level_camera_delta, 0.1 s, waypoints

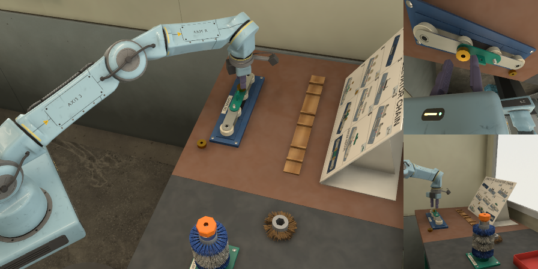R 25 968 1035, 0 100 0, 22 0 -98, 34. Base. Camera 1056, -8 75 66, 99 10 0

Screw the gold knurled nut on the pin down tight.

R506501503500445500500 B500500500
